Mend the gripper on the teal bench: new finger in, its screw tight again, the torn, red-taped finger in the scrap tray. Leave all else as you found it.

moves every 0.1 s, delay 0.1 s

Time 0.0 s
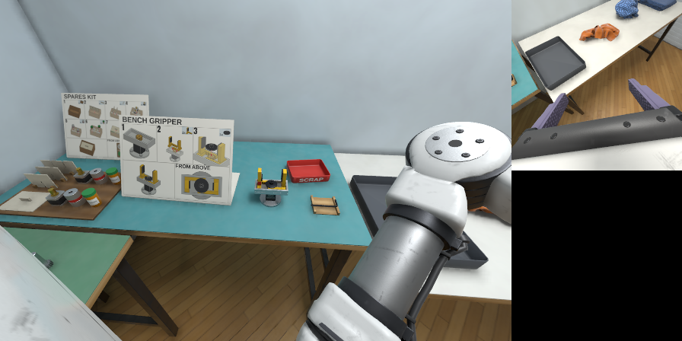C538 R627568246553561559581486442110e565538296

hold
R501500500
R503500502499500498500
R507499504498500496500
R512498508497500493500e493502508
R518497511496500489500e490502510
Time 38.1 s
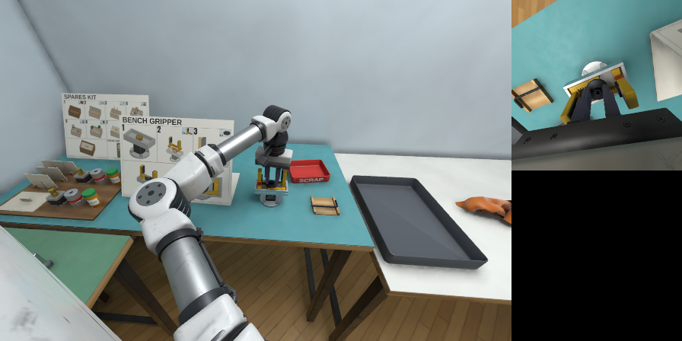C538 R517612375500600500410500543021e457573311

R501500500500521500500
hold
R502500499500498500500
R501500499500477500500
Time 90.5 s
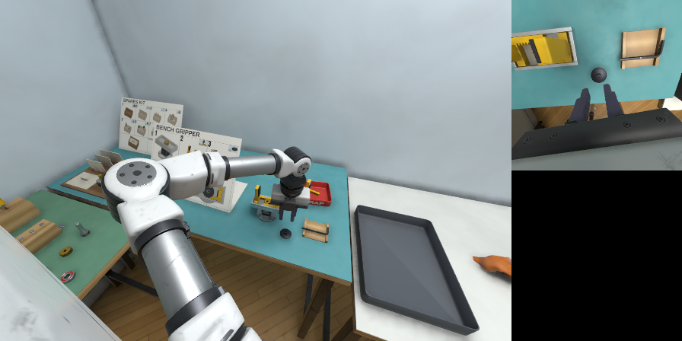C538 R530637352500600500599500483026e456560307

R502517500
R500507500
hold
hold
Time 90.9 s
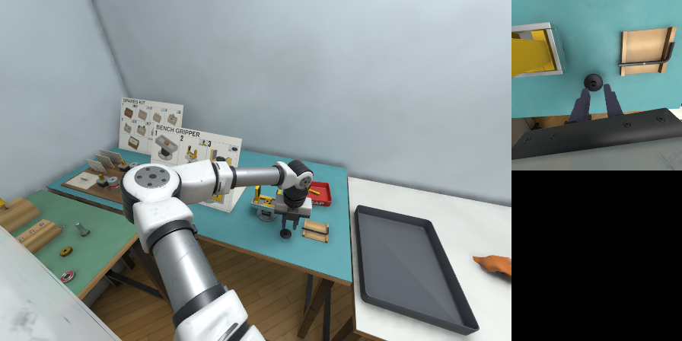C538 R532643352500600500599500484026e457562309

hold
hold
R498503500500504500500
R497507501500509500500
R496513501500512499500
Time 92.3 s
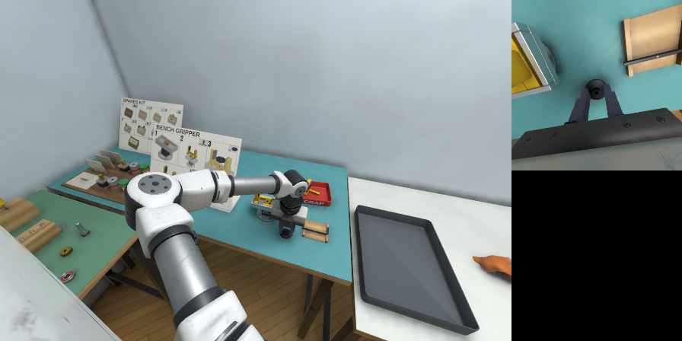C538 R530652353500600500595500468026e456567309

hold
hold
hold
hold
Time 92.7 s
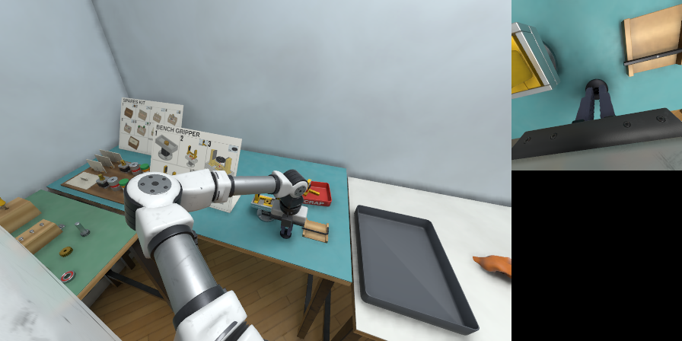C538 R530652353500600500595500468010e456567309

hold
R500490500
R500477501
R498460505
R497449510
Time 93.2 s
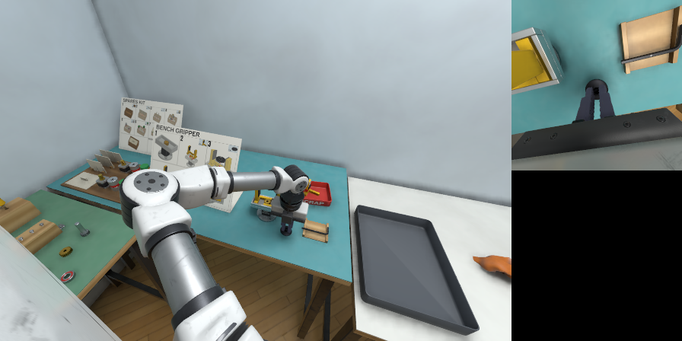C538 R530643353501600500595500468010e455563308

R495440515500499500500
R495437517
R495435517500499500500e505476494
R496435517500499500500e505489499
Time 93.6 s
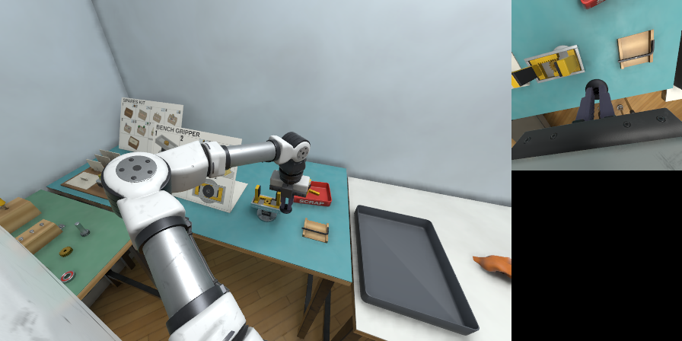C538 R528618359501600500595499469010e456552305

R495435518500498501500e508491502
R493439520e512487503
R485452529500497501500
R479472537500496500500
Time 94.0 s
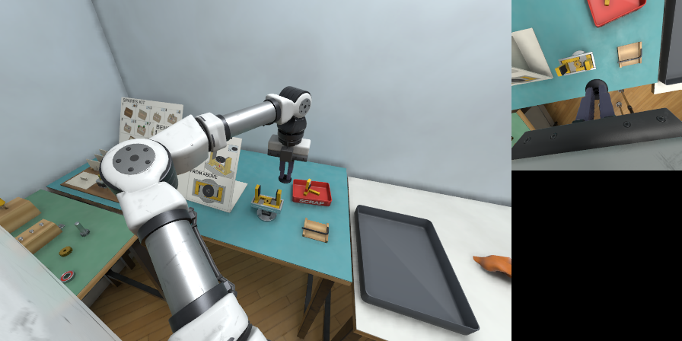C538 R525593368500600500596500471010e460547306

R478509532500496500500
R482543520500497500500
R486564507500498501500
R490566501500498500500
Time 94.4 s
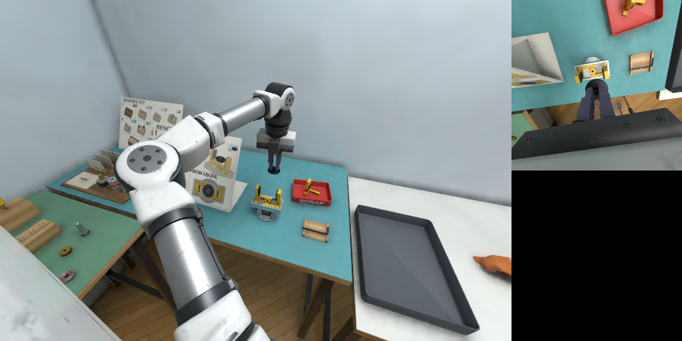C538 R517605377501600500597499475010e460554308

R493562498
R494555498501499500500
R496542499
R499528499
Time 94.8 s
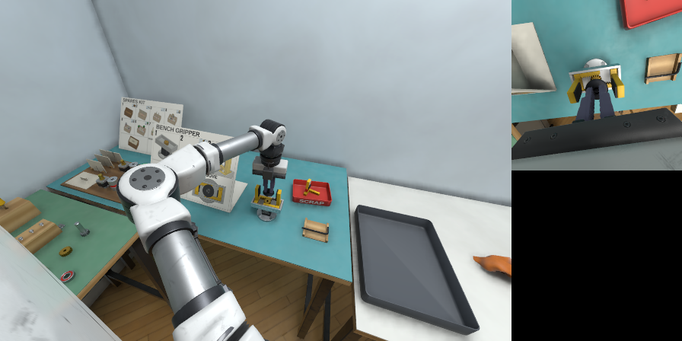C538 R514627377500600500597500477010e456564308

R500513500
R500504500
R500500500
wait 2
R500501500
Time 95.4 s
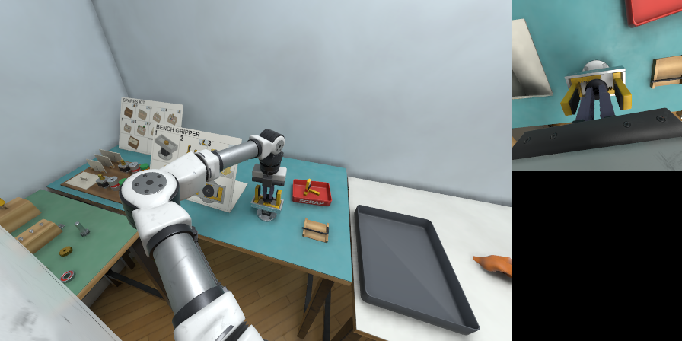C538 R514631377500600500597500477010e456566309

R500502500
R500503500
R500503500
R500503500
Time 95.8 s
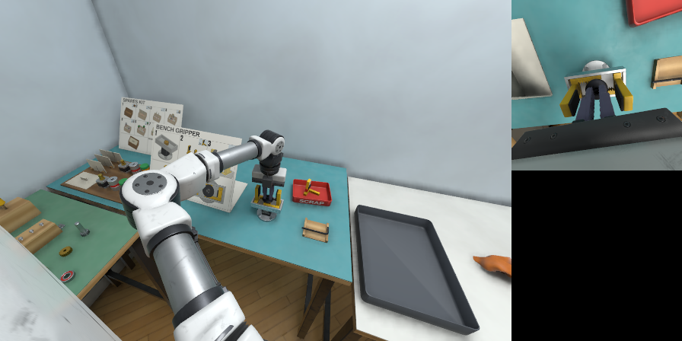C538 R514632377500600500597500477010e456566309

R500503500
R500503500
hold
R501501499
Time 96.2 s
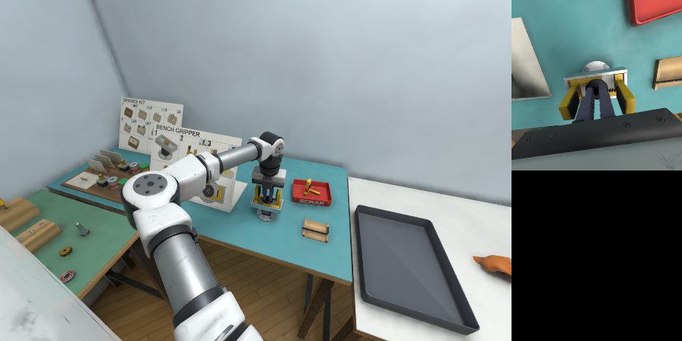C538 R514633377500600500597500477010e456567309

hold
R500500500
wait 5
R501500500500504500500
R501500500500522500500
R501500500500542500500
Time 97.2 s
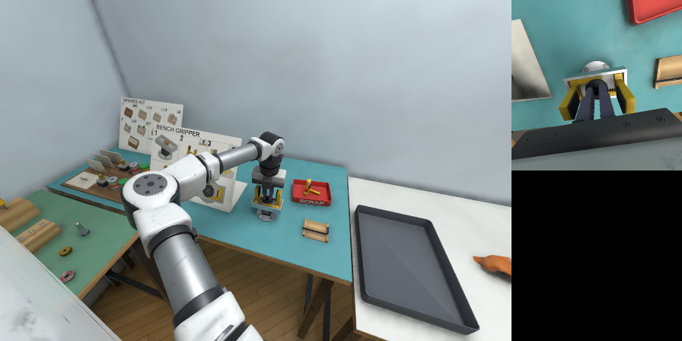C538 R514633377500600500594500466010e456567309

R501500500500553500500
R501500500499555500500
R501500500499556500500
R501500500500556500500
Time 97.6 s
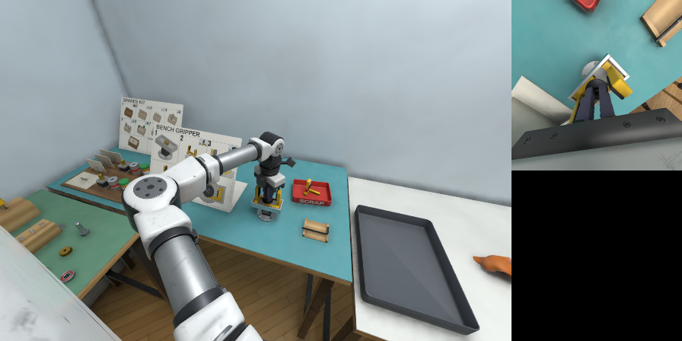C538 R514633377500600500545500411010e455569309

R501500500500556500500
R501500500500556500500
R501500500500556500500
R501500500500556500500
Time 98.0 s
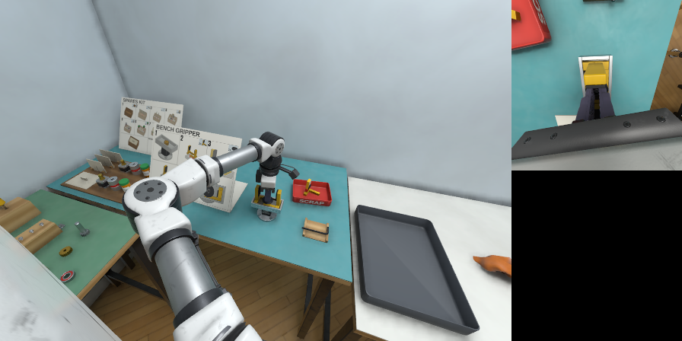C538 R514633377500600500468501405010e455571309

R501500500499556500500e500508501
R501500501499556500500
R501500501500556500500
R501500501500556500500
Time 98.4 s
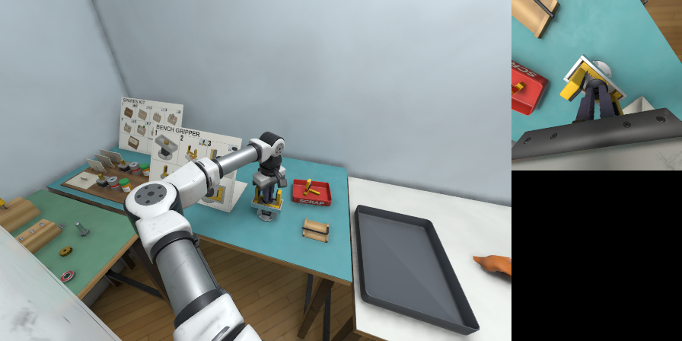C538 R514633377500600500410500456010e455573309

R501500501500555500500
R501500501500555499500
R501500501500556499500
R502500501500553500500
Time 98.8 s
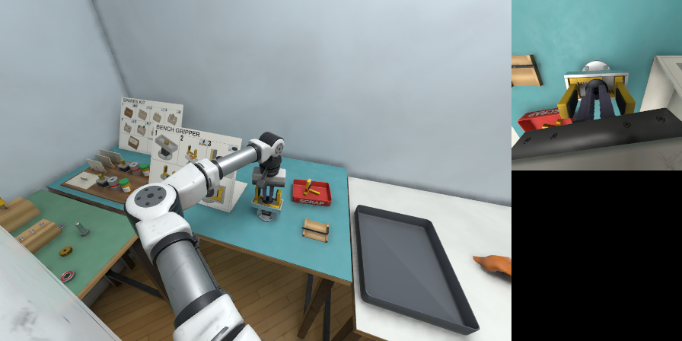C538 R514633377500600500405500532010e455575309

R502500501500534500500
R502500501500514500500
hold
hold
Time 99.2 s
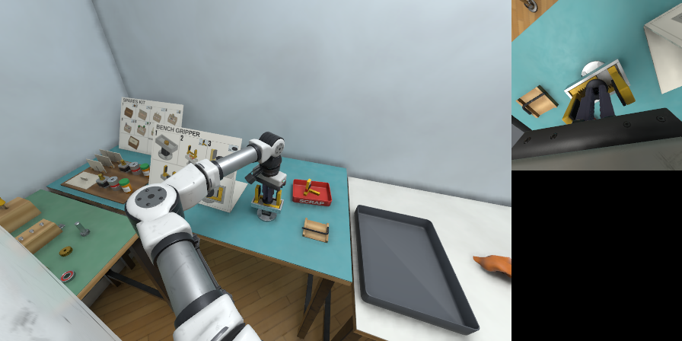C538 R514633377500600500419500559010e455575309

R500500500500500500500
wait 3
R501500500500500500511
R502500501
R502500501500497499500
R502500501500491499500
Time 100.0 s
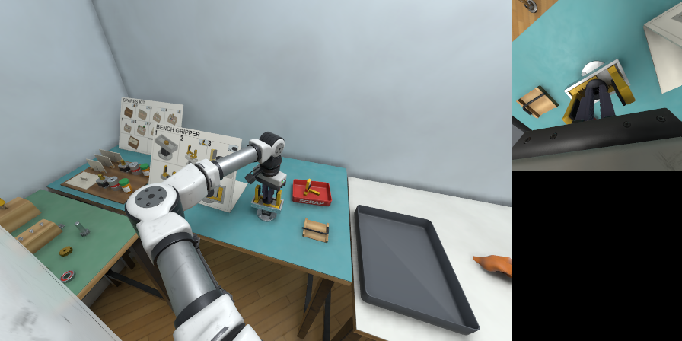C538 R514633377500600500419500558021e455575309

R500501500500472500500
R499500500500454500500
R499500500500444500500
R500500500500441500500
